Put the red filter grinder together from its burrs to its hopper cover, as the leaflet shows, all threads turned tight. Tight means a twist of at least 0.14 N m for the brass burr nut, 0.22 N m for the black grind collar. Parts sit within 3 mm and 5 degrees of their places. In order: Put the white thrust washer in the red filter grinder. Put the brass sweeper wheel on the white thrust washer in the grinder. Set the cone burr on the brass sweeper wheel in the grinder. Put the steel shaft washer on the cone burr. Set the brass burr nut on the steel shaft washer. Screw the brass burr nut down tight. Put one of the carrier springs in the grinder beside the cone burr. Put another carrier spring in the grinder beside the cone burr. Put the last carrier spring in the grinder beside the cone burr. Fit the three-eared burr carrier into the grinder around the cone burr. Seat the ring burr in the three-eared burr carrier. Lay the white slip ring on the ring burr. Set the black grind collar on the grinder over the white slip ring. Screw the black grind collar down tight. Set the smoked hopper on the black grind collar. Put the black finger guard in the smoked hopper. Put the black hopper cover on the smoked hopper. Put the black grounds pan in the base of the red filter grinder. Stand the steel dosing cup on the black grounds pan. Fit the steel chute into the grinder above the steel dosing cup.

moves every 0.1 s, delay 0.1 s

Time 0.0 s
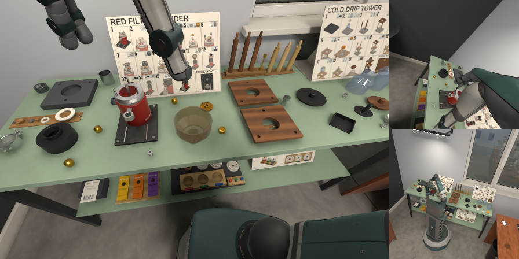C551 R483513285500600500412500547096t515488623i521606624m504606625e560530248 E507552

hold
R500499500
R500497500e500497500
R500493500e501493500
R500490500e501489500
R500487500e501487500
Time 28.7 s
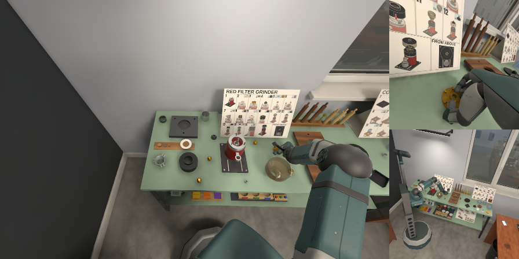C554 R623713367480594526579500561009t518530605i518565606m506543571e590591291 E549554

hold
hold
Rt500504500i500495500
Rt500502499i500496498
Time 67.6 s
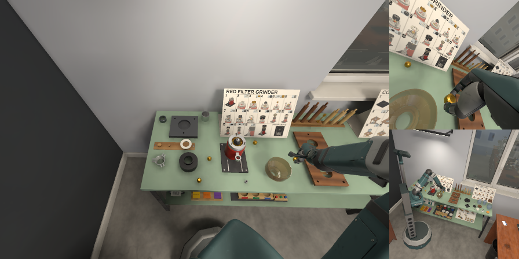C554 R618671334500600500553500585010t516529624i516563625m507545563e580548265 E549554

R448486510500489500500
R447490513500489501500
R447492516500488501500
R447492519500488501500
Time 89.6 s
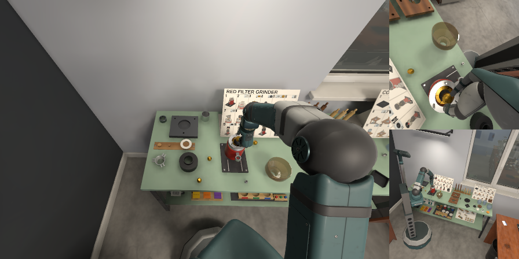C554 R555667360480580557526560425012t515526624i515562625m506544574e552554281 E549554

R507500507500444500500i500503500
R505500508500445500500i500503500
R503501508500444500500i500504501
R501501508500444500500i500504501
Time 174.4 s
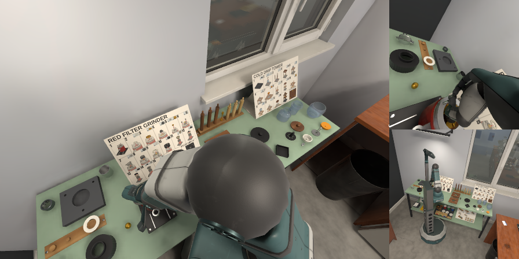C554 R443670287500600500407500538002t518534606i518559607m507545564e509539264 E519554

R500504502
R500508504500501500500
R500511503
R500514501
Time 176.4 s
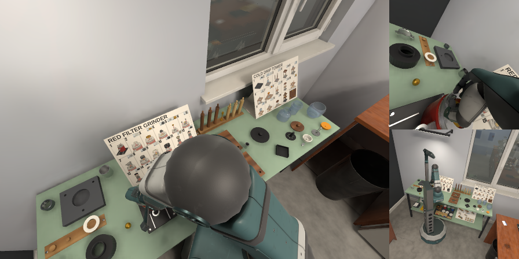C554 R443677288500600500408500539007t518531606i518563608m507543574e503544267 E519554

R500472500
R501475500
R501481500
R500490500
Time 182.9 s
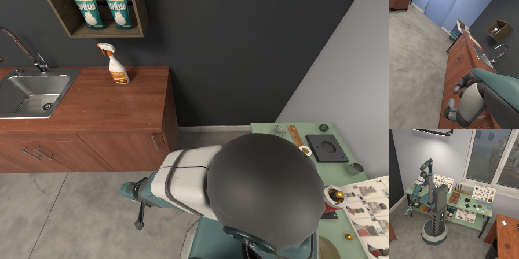C554 R443664288500600500408500539007t518531606i518563608m507543574e514537262 E519554

B449500501
B443500501
B439500501
B436500501
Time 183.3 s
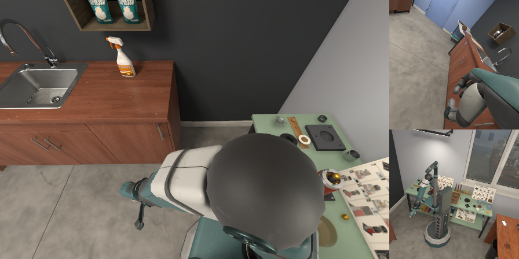C554 R443664288500600500408500539007t518531606i518563608m507543574e514537262 E519554

R500500500 B433500501
B430500500
B429500500
B429500501
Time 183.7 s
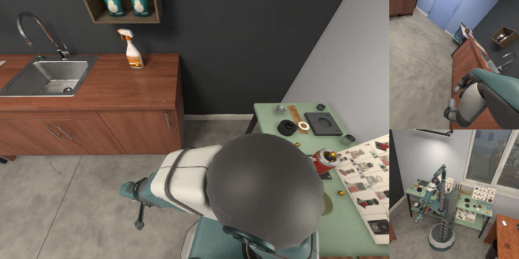C554 R443664288500600500408500539007t518531606i518563608m507543574e514537262 E519554

B429500501
B429500501
B431500501
B435500501
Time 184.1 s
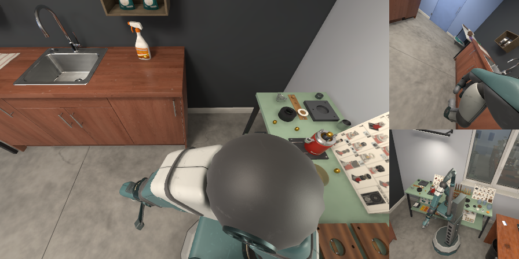C554 R443664288500600500408500539007t518531606i518563608m507543574e513537258 E519554

B438500501
B443500501
B447500501
B453500500
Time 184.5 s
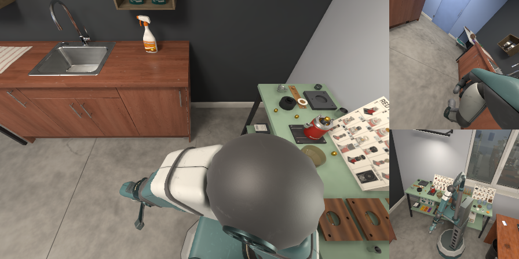C554 R443664288500600500408500539007t518531606i518563608m507543574e514537262 E519554

B459500500
B465500500
B472500500
B479500500
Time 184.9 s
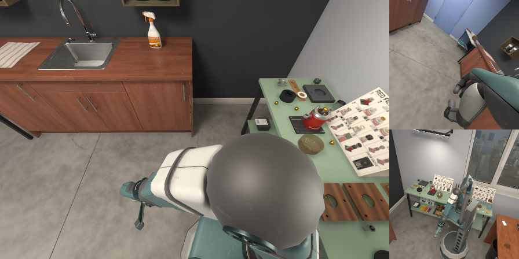C554 R443664288500600500408500539007t518531606i518563608m507543574e514537262 E519554

B487500500
hold
B499500498
B500500493
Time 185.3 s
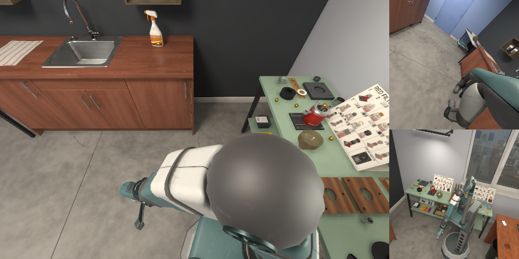C554 R443664288500600500408500539007t518531606i518563608m507543574e514537263 E519554

B500500487
B500500481
B500500475
B500500469
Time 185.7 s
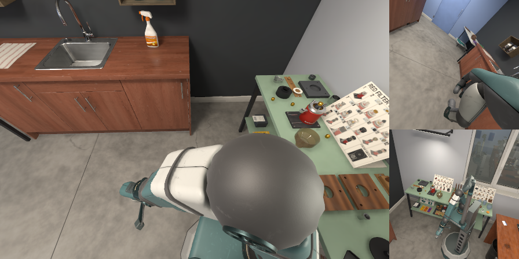C554 R443664288500600500408500539007t518531606i518563608m507543574e514537262 E519554

B500500465
R501500501 B500500460
B500500455
B500500451
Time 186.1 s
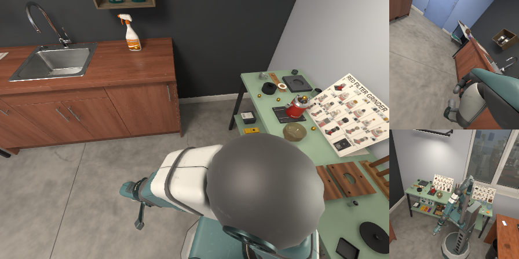C554 R443664288500600500408500539007t518531606i518563608m507543574e514537262 E519554

B500500446
B500500442
B500500437
B500500433
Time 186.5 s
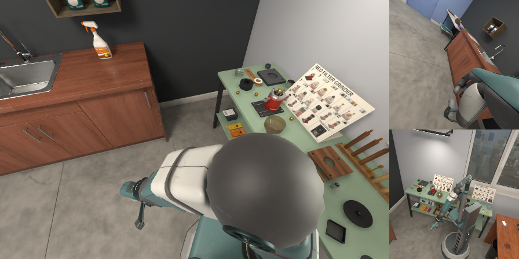C554 R443664288500600500408500539007t518531606i518563608m507543574e514537262 E519554

B500500431
B500500428
B500500425
B500500422
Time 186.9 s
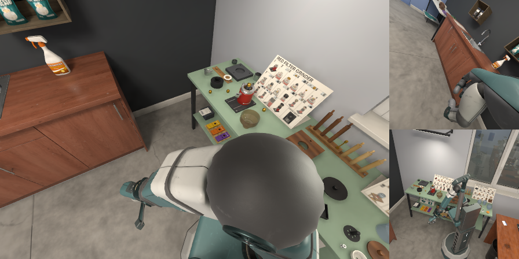C554 R443664288500600500408500539007t518531606i518563608m507543574e514537262 E519554

B500500420
B500500417
B500500416
R501500501 B500500415
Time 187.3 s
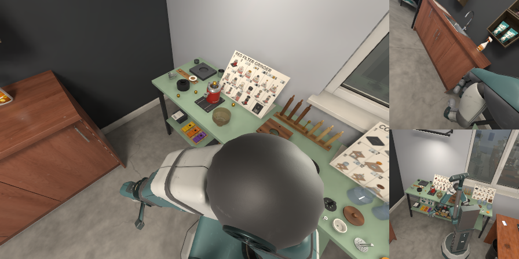C554 R443664288500600500408500539007t518531606i518563608m507543574e515537263 E519554

B500501415
B500501414
B500501414
B500501414
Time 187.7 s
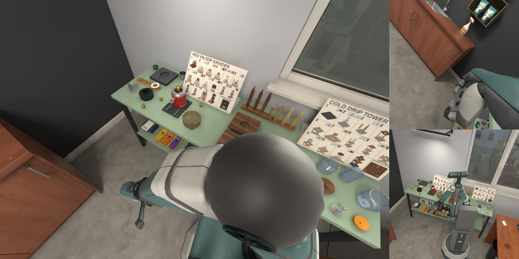C554 R443664288500600500408500539007t518531606i518563608m507543574e514537262 E519554

B500501414
B500501416
B501501418
B501501419
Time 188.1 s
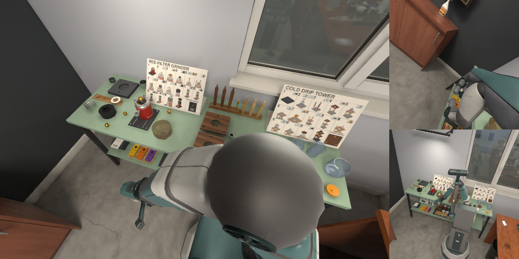C554 R443664288500600500408500539007t518531606i518563608m507543574e514537262 E519554

B500501422
B500501424
B500501427
B500501430
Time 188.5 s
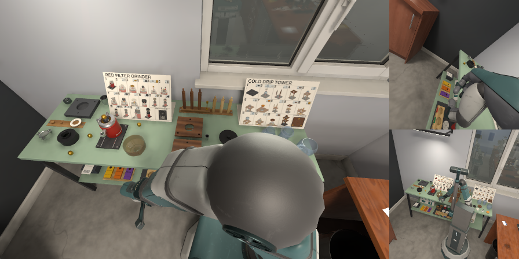C554 R443664288500600500408500539007t518531606i518563608m507543574e514537262 E519554

R500500500 B500501434
B501501438
B501501442
B501501446
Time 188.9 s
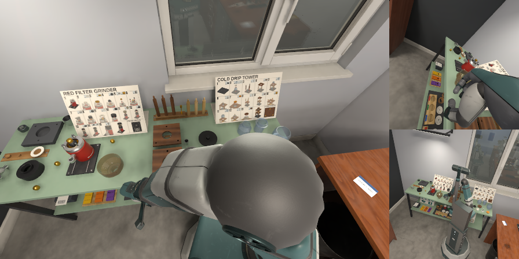C554 R443664288500600500408500539007t518531606i518563608m507543574e514537262 E519554

B500501450
B500501455
B500501461
B501501466
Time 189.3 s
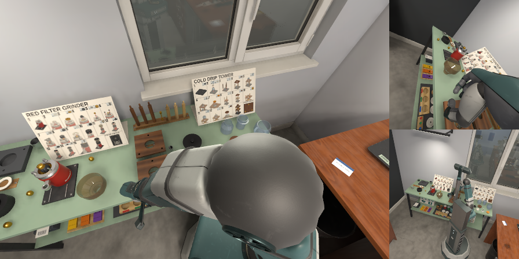C554 R443664288500600500408500539007t518531606i518563608m507543574e514537262 E519554

R500499500 B501501471
B501501475
B500501481
B500501487
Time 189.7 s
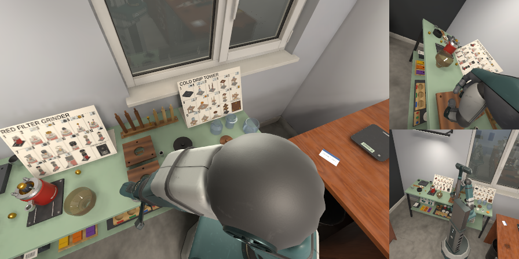C554 R443664288500600500408500539007t518531606i518563608m507543574e514537262 E519554

R500500499 B500501493
hold
hold
R500500500
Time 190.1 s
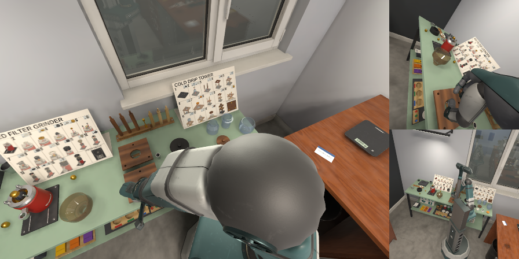C554 R443664288500600500408500539007t518531606i518563608m507543574e514537262 E519554

hold
hold
B500500500 E506500
E527500
E557500
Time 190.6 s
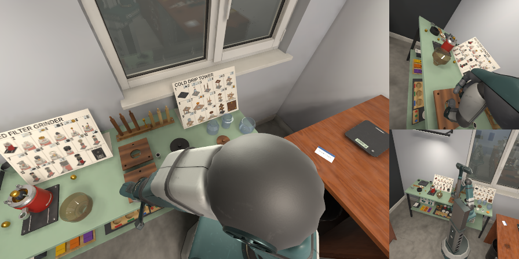C554 R443664288500600500408500539007t518531606i518563608m507543574e514537262 E519554

E585500
E596500
E587500
E558500
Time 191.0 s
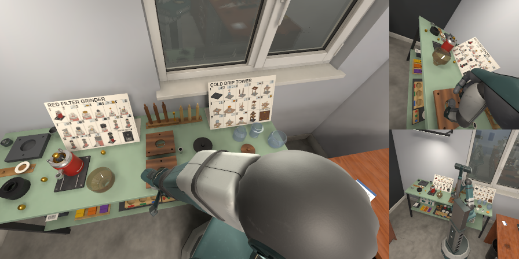C554 R462664302500600500424500565007t518531606i518563608m507543574e522537256 E536554

hold
hold
hold
hold
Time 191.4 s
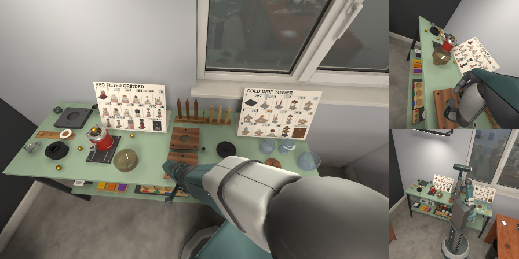C554 R476664308500600500438500578007t518531606i518563608m507543574e526537251 E547554

hold
hold
R506491503501501500500
R515483507501502499500t499494500i499506500
R528486513502503498500t499492501i499507500
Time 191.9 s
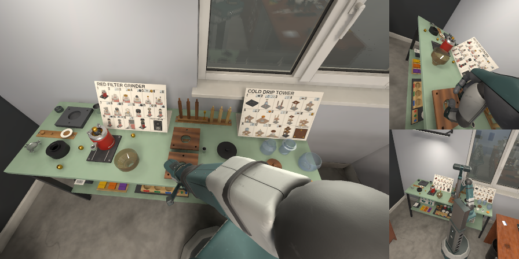C554 R479661309500600501439499579007t518531606i518563608m507543574e528536250 E548554

R539496519504504497500
R544505523504505496500t500497500
R546510523504506496500t500499499
R547513522504506496500
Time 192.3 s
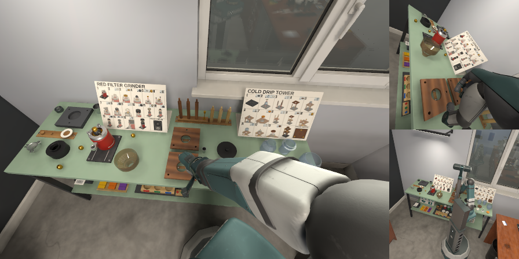C554 R494660317505600506444498583018t517524607i517570608m507543574e534534249 E548554

R548515521504505495500
R550516518504505495500
R551516515503506495500
R551515511503506495500
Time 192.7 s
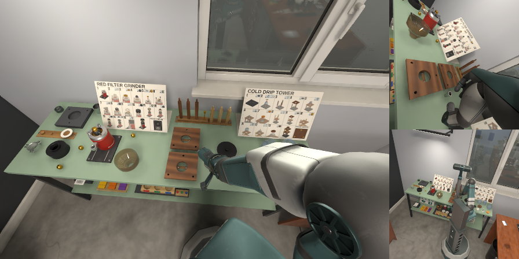C554 R512666325511599510450497587018t517523606i517570608m507543574e537537257 E548554

R552515507503505494500
R553516502503505494500
R553516499503506494500
R552515495502507494500
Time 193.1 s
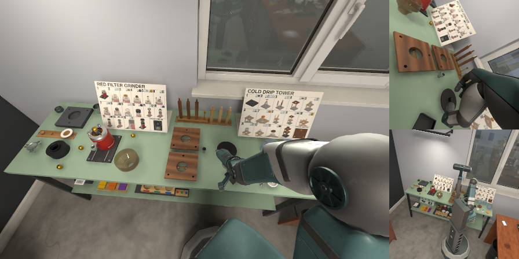C554 R536673328521597513459497591018t517523606i517570608m507543574e543540264 E548554

R552515492502507494500
R552515488501507494500
R551515486501507494500
R550517485501507494500
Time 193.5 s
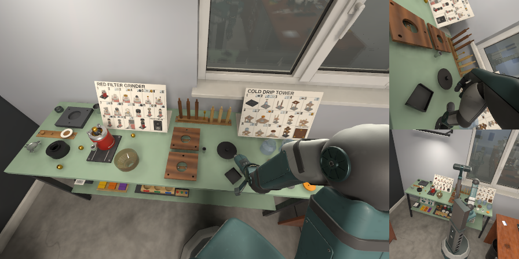C554 R557680324529595512468498595018t517523606i517570608m507543574e552543270 E548554

R549519484501508494500
R547523485500508495500
R543528486500507495500
R537534488500506495500
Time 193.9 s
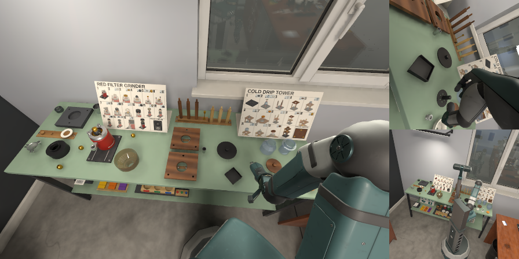C554 R577689318537592509479499598018t517523606i517570608m507543574e563550277 E548554

R530537491500505496500
R519534494
R509527496
R504515498500500499500
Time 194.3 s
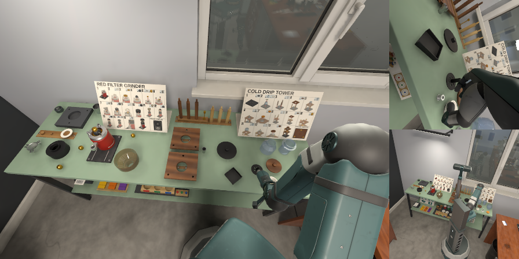C554 R587703314542591507484500599018t517523606i517570608m507543574e574564287 E548554

hold
hold
hold
R500502501501498498500t500501500i500499500
R500504501501496496500t500503499i500497499m500500498
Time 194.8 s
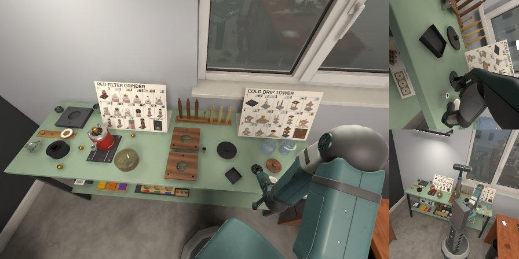C554 R588706314542590507484500599018t517523606i517570608m507543574e576568289 E548554

R500506501501494494500t500501500i500499500m499500500
R500508502501494494500t500503499i500497499m500500498
R500511502501495495500t500500501i500499500m500500501
R500512501501497497500t500502500i500497500m500500499
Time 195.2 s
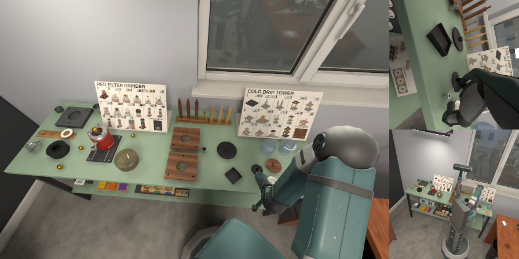C554 R588708315548587511477500597016t517525606i517568607m506543573e576573291 E548554

R500508500t500500501i500499500m500500501
Ri500501500m500500501
hold
Rt500505500i500496501
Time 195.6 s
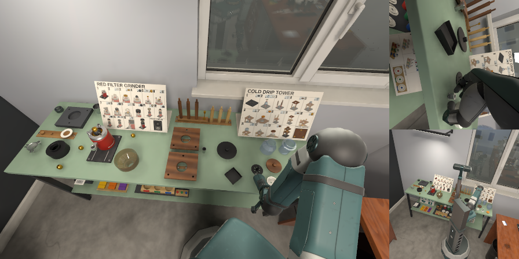C554 R588711315551585513474500597013t517526606i517566607m506543573e576577293 E548554

Ri500496501
Rt501505500i501496501
Ri501495500
Ri501495500
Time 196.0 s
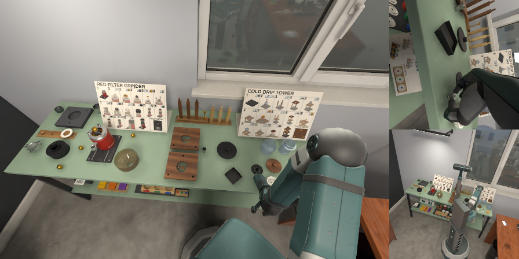C554 R588711315551585513474500597007t517531607i518564608m506543574e576577294 E548554

Rt500501500i500494500
Rt499502500i500495500
Rt500503500i501494500
Rt500500499i500499499
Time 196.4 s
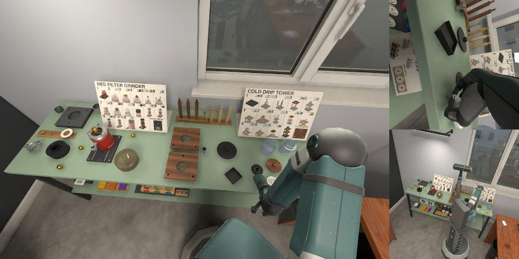C554 R588711315551585513474500597003t517532607i518558609m506543574e576577294 E548554

Rt501502498i501497497m500500498
Rm500500497
Rt501504498i501496498m500500497
Rt500503499m500500497
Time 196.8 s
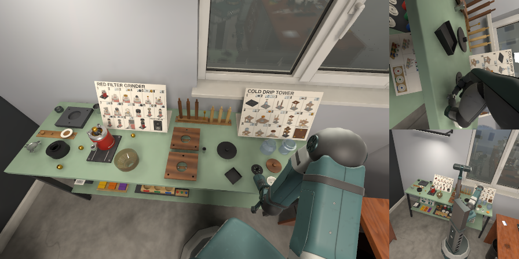C554 R588711315551585513474500597002t518533606i519557608m506543572e576577293 E548554

Rm500500497
Rm500500497
R500499500m500500497
R500491500
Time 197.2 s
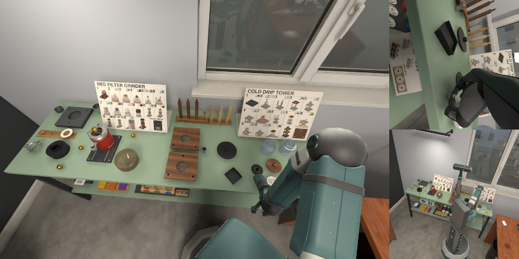C554 R588711315551585513474500597002t518533606i519557608m506544568e576577293 E548554

R500481500m500500497
R500471500
R500465499
R500463500
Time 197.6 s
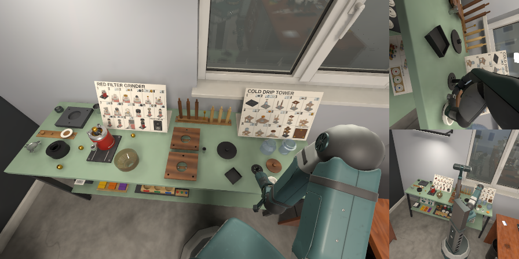C554 R588702315551585514474500597002t518533606i519557608m507544565e575569290 E548554

R501465500
R501472500
R501480500
R501489500
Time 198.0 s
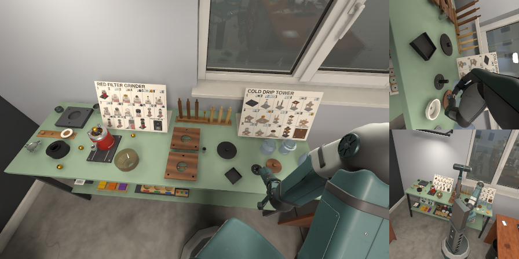C554 R588688315551585514474500597002t518533606i519557608m507543565e571554279 E548554

hold
hold
hold
B500500501
B500500504
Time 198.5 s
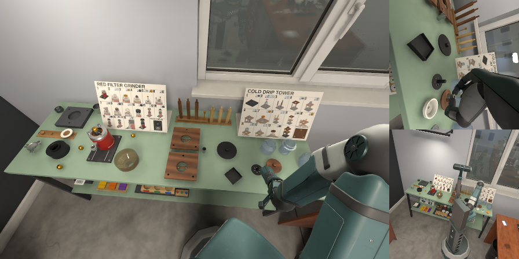C554 R588687315551585513474500597002t518533606i519557608m507543565e570551276 E548554

B500500510
B500500516
B500500521
R499500500 B500500525
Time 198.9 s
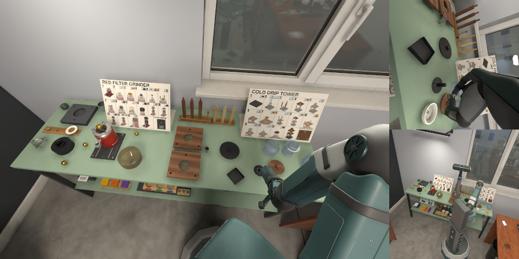C554 R588687315551585513474500597002t518533606i519557608m507543565e571552276 E548554

B500500530
B500500535
B500500540
B500500545
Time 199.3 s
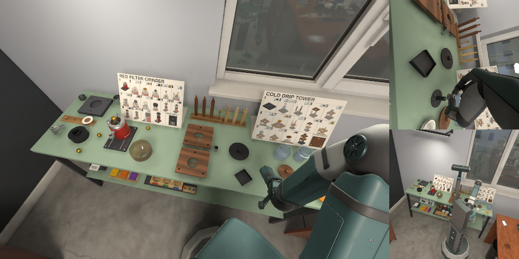C554 R588687315550585513474500597002t518533606i519557608m507543565e570552277 E548554

B500500549
B500500553
B500500557
R500499501500499499500 B500500561
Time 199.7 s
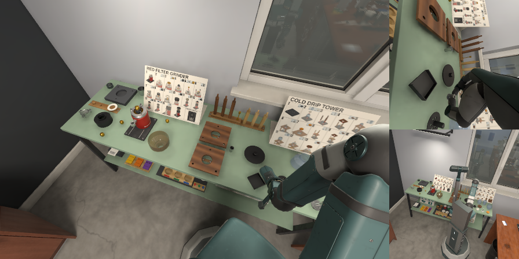C554 R588687315550585513474500597002t518533606i519557608m507543565e570552277 E548554

B500500564
R499500500500500500500 B500500568
B499500571
B499500574
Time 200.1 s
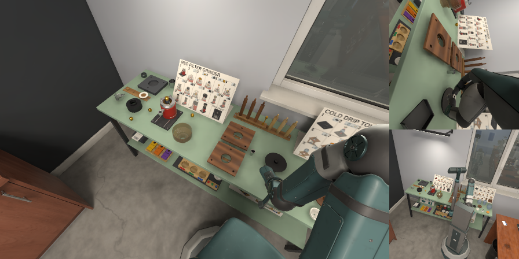C554 R587686315551585514474500596002t518533606i519557608m507543565e572551276 E548554

B500500576
B500500578
B500500580
B500500583
